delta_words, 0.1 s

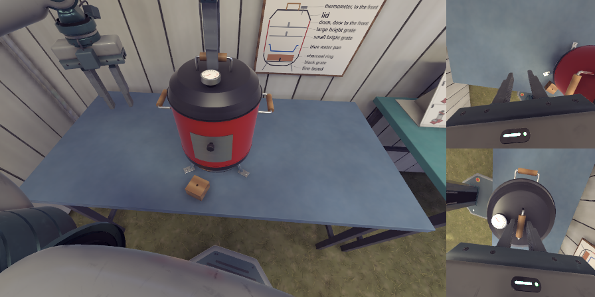R -21 186 403, 0 100 -2, 8 2 100, 32. L -300 320 421, 0 100 0, 97 0 23, 40. Camera 580, 0 79 62, 100 0 0

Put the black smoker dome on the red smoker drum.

R up 7 away 1 tipaway 0 L right 0
